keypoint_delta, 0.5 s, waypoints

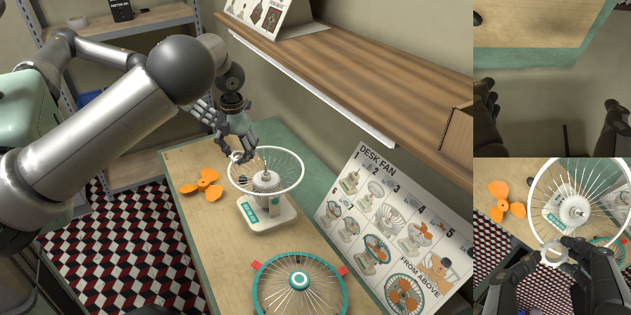R -53 558 739, -2 100 1, 92 2 -39, 39, tips 0 -25 144, 23 22 145, 0 32 147, -23 18 145. L -160 595 1092, 67 64 39, -40 -13 91, 126, tips 0 92 134, 23 -91 135, 0 -90 136, -23 -90 136. Base. Camera 850, -6 61 79, 100 10 0

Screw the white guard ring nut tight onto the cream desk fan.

R577522527516501493489500508t500519493i500489497m500476493r500502501 L500500500t500500500i500500500m500500500r500499499 B500500500
